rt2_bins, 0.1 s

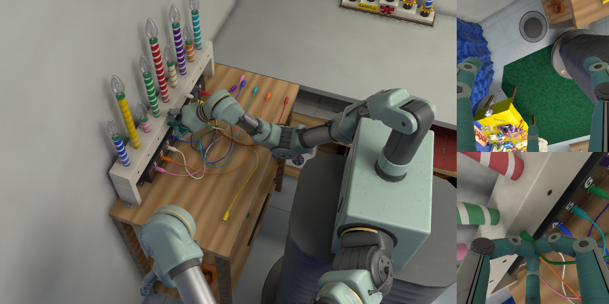R 647 -224 135, 73 -5 -69, -68 4 -73, 1, tips 0 -6 129, 9 5 133, -8 5 133. L 398 333 363, 0 0 -100, 0 -100 0, 142, tips 0 82 147, 71 -41 147, -71 -41 147. Base. Camera 192 618 1303, 18 -55 -82, -96 -27 -3

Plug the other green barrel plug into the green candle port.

0 128 128 128 128 128 128 255 128 128 128 128 128 128 128 128 128 128 128 128 128 128 128 0 128 128 128 128 128 128 128 128 128 128 128 128
